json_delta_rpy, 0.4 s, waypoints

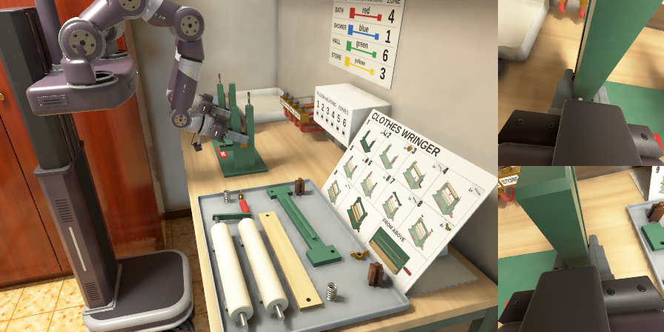R 481 -144 134, 90 2 -44, 2 -100 0, 25. L 471 156 123, 90 2 -43, 2 -100 0, 25. Base. Camera 290 -1189 592, 17 86 -47, 98 -21 -3

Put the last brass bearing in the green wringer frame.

{"right": {"position": {"x": -0.9, "y": 1.2, "z": -16.0}, "rotation": {"roll": -0.1, "pitch": 0.2, "yaw": -0.1}, "grip": 0.23}, "left": {"position": {"x": -0.8, "y": -0.7, "z": -7.0}, "rotation": {"roll": -0.1, "pitch": 0.6, "yaw": 0.0}, "grip": 0.22}, "base": {"forward": -0.1, "left": 0.3, "turn_left": 0.0}}
